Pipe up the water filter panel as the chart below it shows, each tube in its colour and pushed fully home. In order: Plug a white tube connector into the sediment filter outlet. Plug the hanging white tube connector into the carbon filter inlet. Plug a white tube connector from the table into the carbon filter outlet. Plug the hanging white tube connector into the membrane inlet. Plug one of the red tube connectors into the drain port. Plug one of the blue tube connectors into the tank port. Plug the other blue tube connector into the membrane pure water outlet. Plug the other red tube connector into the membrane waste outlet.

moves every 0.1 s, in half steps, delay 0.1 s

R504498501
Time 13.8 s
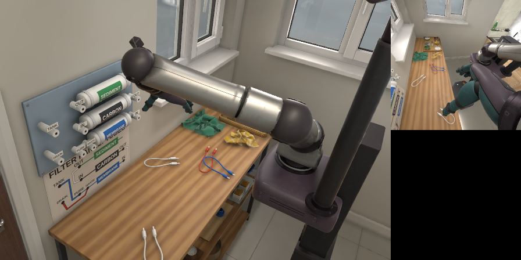C534 R490622456480590540590501543096t515488623i521606624m504606625r487607622l472604602e561594402

Rm500498500
Ri498500500m500481499r500489501l500498501
Ri496500500m500456485r500458494l502476507
Ri495500500m502444462r502436467l506446496
Rm502458456r503448447l507438468
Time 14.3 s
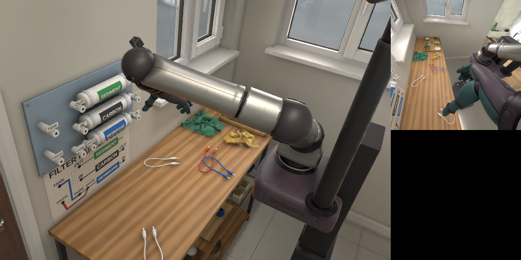C534 R490621456480590540591501543086t515488623i518605624m504574618r487579621l473590608e561594402

Ri498500500m502481468r502475456l504461454
Rl502488462
Rm500499493
R503500503t500501500i499499500m500500495r500501495l501501494
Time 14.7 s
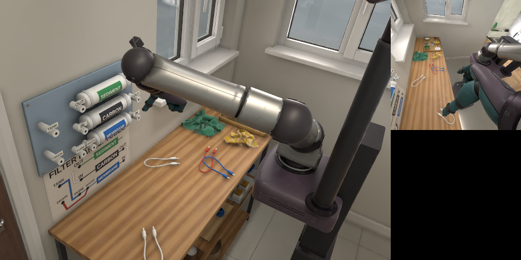C534 R490621456480590540591501542071t515488623i516605624m506543579r490539571l478539563e561594402

R504510511498496498500t500511501i499489501l500500498
R506526528500492492500t500514501
R509546549499486485500t500507502i500493502
R510562566498480481500t500519501i501481501m500500498r500500497l500500498
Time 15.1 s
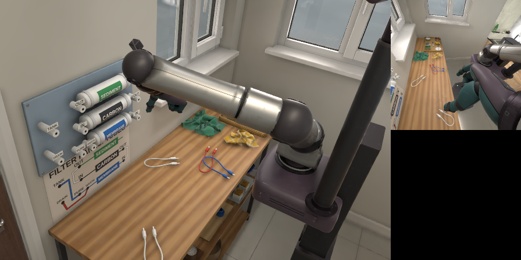C534 R491624458481590539589499545055t515499624i515595625m506544574r490540567l478539560e561594402

R512578581497476477500t500508501i501491501m500500499r500500499l501500500
R515588589496474472500t501523499i502478499m500500498r500500498l501500498
R516594594496472470500t502531494i502471494m500500497r500500497l501500497
R515596596494472470500t500492499i499509499m500500501r500500501l500500501
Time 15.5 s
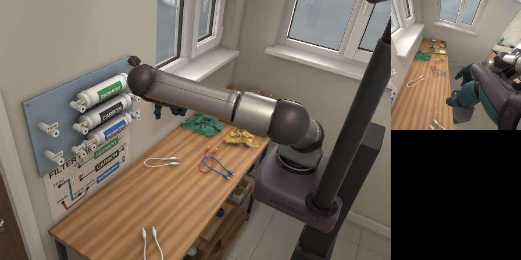C534 R493638471489593535581488557029t516516625i516577626m506544572r490540565l479539558e560595402

R515598598494470470500l500500502
R515598598493470470500r500500502l500500502
R517600596493470468500r500500501l500500501
R517600596493470468500m500500501
